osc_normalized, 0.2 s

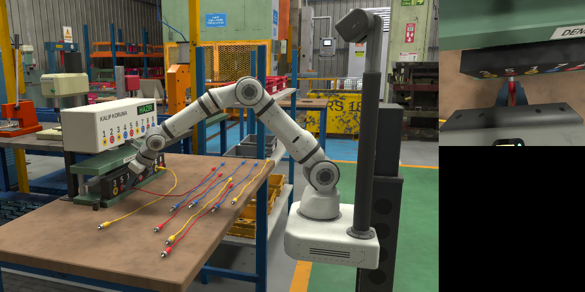R 756 156 917, 54 -3 -84, -6 -100 0, 14. Base. Camera 54 1419 1381, 26 -94 -22, -96 -26 -1

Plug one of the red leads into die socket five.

[0.049, -0.001, 0.002, 0.000, 0.000, 0.000, 1.00, 0.000, 0.000, 0.000]
